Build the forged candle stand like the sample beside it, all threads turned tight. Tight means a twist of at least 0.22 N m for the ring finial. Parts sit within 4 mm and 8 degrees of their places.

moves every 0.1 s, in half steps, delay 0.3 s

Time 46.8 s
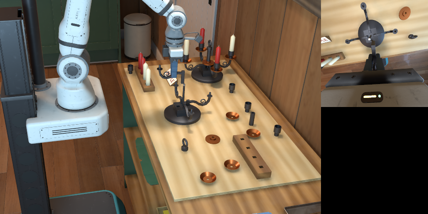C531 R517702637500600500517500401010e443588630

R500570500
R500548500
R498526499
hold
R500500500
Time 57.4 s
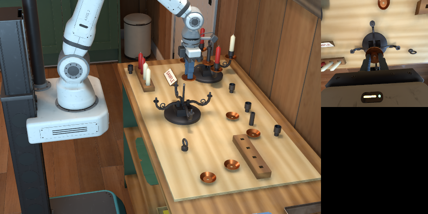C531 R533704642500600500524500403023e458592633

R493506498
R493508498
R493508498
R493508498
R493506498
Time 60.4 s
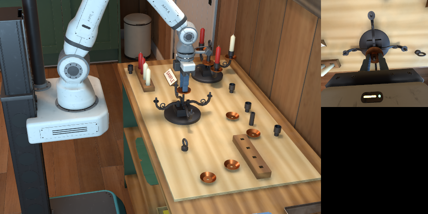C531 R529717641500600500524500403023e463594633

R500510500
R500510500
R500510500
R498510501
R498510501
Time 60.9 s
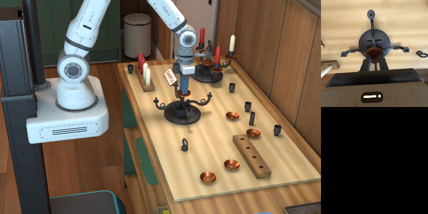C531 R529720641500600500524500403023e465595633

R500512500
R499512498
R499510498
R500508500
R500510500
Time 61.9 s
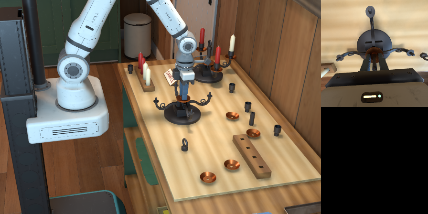C531 R529727641500600500524500403023e470597634

hold
hold
R500500500
hold
hold
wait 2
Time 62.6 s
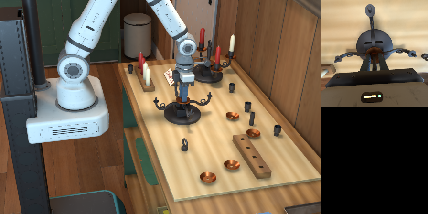C531 R529728641500600500524500403023e471597634

hold
hold
hold
R500500500500500500511
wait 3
R500498500
R500484500
R500464500
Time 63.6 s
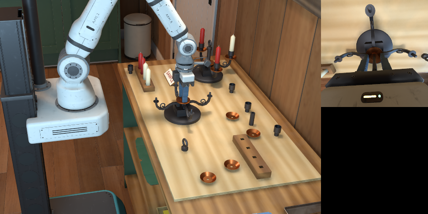C531 R529728641500600500524500403034e471598634

R500440500
R500426500
R504428499
R510440497500498500500
R533464492500494500500
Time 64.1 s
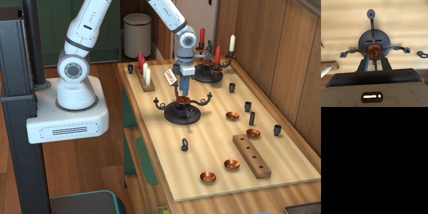C531 R529719641500600500524500403034e466595634

R561484486500490500500
R587506483501486502500
R604518478500482500500
R612526475500482500500
R612530475500482500500
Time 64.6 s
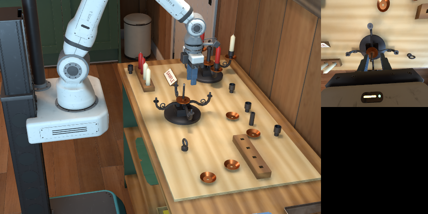C531 R539708639500600500530500404034e462593632

R612536475499480498500
R612540475499480498500
R610542476499482498500
R608544476499482498500
R598542479499484498500
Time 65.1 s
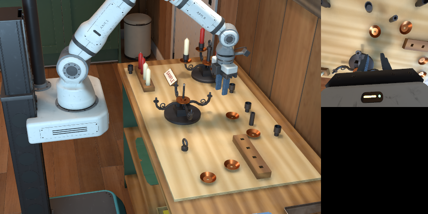C531 R571717632499600500547501412034e491611630

R585542483499486498500
R559536487499490498500
R537528491499494498500
R518516497
R506508500
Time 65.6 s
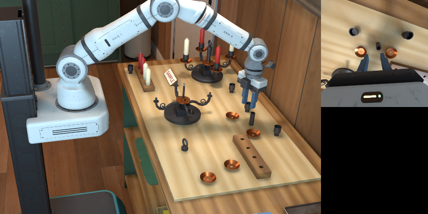C531 R594728627499600500559500419034e510632628

R500504500500500500500
hold
hold
hold
hold
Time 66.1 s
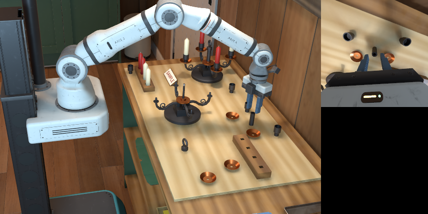C531 R597730627500600500560500420034e512635628

R500510500
R500520500500502500500
R500532500
R500536500
R500534500
R500524500500500500475
R500512500
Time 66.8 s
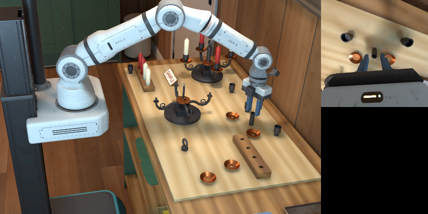C531 R597735626500600500559500419034e513638628

R500506500
hold
hold
hold
hold
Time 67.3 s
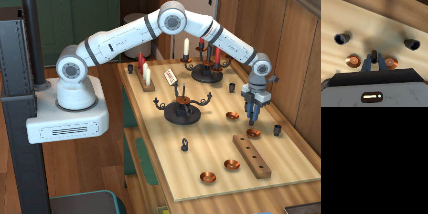C531 R597740627500600500559500419017e514640628

R500482500
R496462501
R478448504
R457444511
R430438519
R409432523
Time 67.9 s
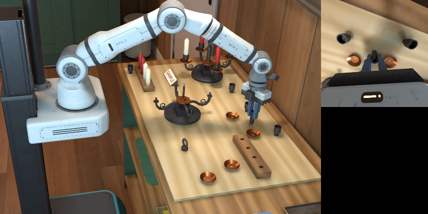C531 R596735627500600500559500419017e512635628

R395432525
R391434526
R389438527
R387440527
R387444527
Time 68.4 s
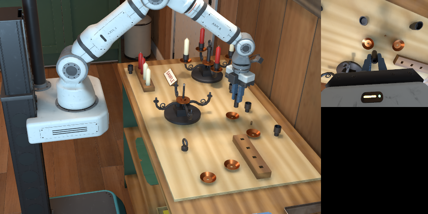C531 R578720631500600500559500419017e497616630

R388446529
R395454527
R407462523
R430478517
R453492512
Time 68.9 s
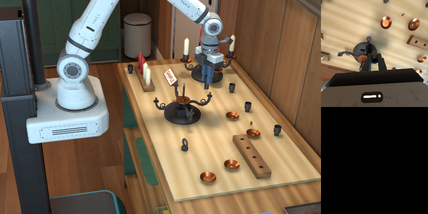C531 R548705639500600500559500419017e470597632

R477502507
R492504502
hold
hold
R500500500
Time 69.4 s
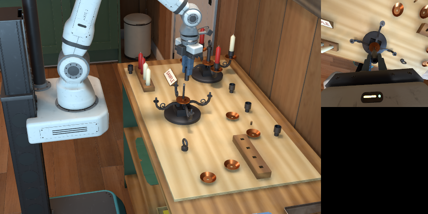C531 R531700643500600500559500419017e455591632

hold
hold
R500500500
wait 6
R499500498
R497502497
R494504495
R493506496
R493506496
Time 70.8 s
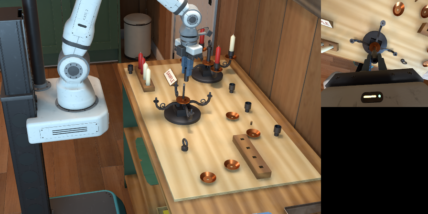C531 R531701642500600500559500419017e455591632

R494506495
R496504495
R497504497
R498504501
R500504500
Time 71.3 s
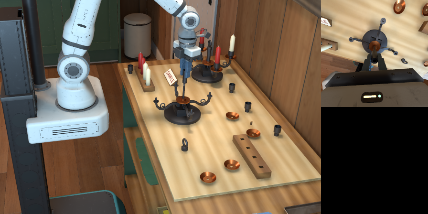C531 R530703641500600500559500419017e455591632

R500504500
R500504500
R498504499501500498500
R497506497503500495500
R495506497505500494500
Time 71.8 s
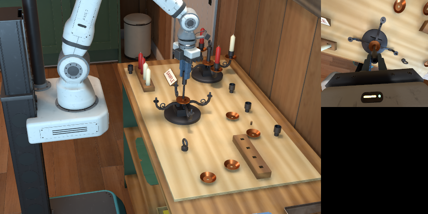C531 R529704641500600500559500419017e455591632

R498508499
R500510500
R501510502495500506500
R502508501495500506500
R502510501497500503500
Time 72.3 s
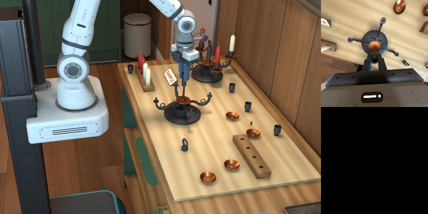C531 R529706641503600503559500419017e455591632

R500510500
R498510501
R500510500
R500510500
R500510500
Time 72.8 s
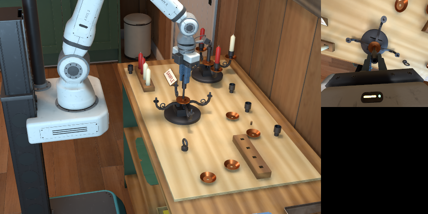C531 R529709641500600500559500419017e458592633

R500510500
R500510500
R500510500
R498512501
R498512501
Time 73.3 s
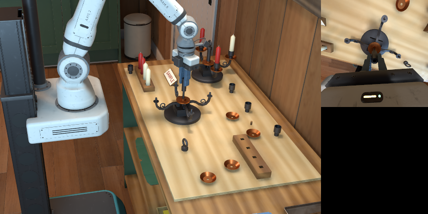C531 R529712641500600500559500419017e460592633

R500510500
R499510498
R499510498
R500510500
R500510500
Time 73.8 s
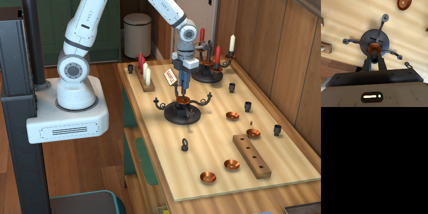C531 R529715641500600500559500419017e462593633

R500510500
R500512500
R500510500
R500508500
R500506500
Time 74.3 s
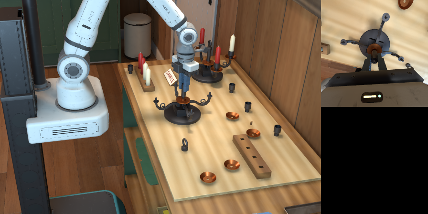C531 R529718641500600500559500419017e464594633

hold
hold
R500502500500500500510
hold
hold
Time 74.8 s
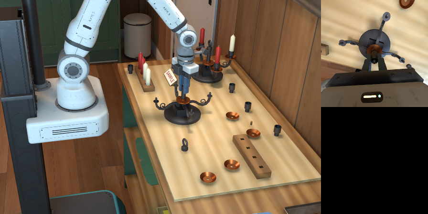C531 R529720641500600500559500419017e465595633

hold
R498492501
R500474500
R501454496500502500500
R501440489500508500500
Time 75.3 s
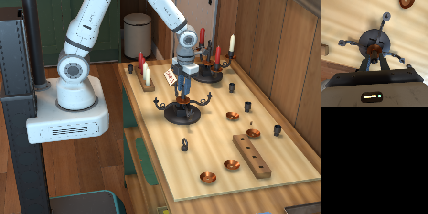C531 R529720641500600500559500419027e465595633

R500442473500522500500
R499458448500544500500
R499480427500560500500
R500502416500570500500
R499520413500574500500
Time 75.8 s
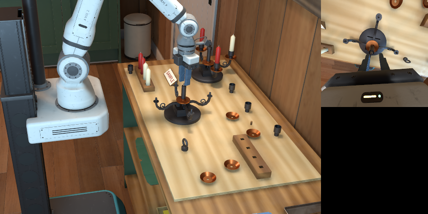C531 R529707635500600500544500410027e456591631

R501530412500574500500
R499536411498574501500
R499542411498574501500
R499546413500574500500
R499550413500574500500
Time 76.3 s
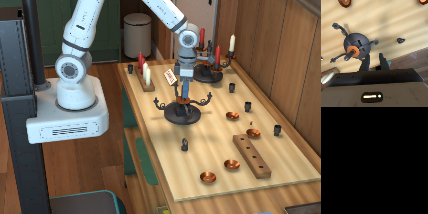C531 R529712612500600500478500402027e460592623

R500552415498570501500
R500552423498564501500
R498548438500552500500
R498540457500536500500
R498528473498522501500
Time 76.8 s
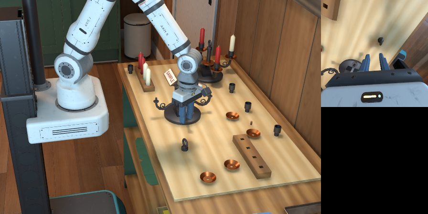C531 R529725589500600500423500436027e470599612

R501516489
R501508498
hold
hold
hold
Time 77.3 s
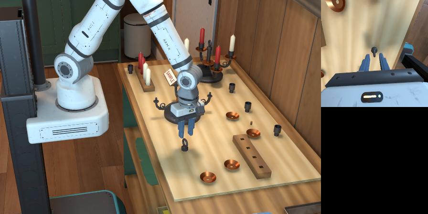C531 R529732582500600500412500452027e475602607

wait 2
R499510502500502500500
R499522502
R499534502
R499542502
R501538502
R500528500500500500473
